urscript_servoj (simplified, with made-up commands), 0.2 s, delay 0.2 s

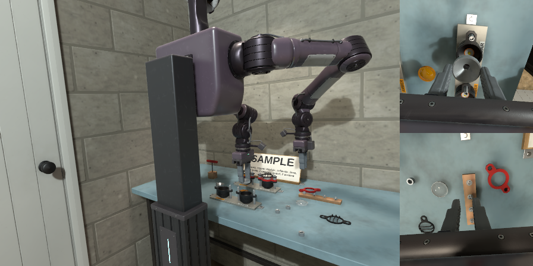R joints 90 46 -120 102 -60 -6 54, 443 -226 145, -1 -1 -100, 100 1 -1, 19. L joints 73 -1 -114 105 -72 -23 106, 244 -43 117, -1 -1 -100, -100 0 1, 45. Torso joints 884. Base. Camera -602 -561 439, 74 66 -11, 66 -75 -7
right: servoj([1.5713, 0.8054, -2.1001, 1.7730, -1.0535, -0.1040, 0.9357])
right: rq_move(211)
left: servoj([1.2669, -0.0160, -1.9862, 1.8349, -1.2495, -0.4025, 1.8504])
left: rq_move(151)
set_torso([0.884])
set_base([0.000, 0.000, 0.0000])

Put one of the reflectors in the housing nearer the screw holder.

right: servoj([1.5709, 0.8052, -2.1004, 1.7716, -1.0540, -0.1032, 0.9365])
left: servoj([1.2666, -0.0170, -1.9863, 1.8352, -1.2494, -0.4033, 1.8501])
left: rq_move(158)
set_base([-0.001, -0.001, -0.0021])
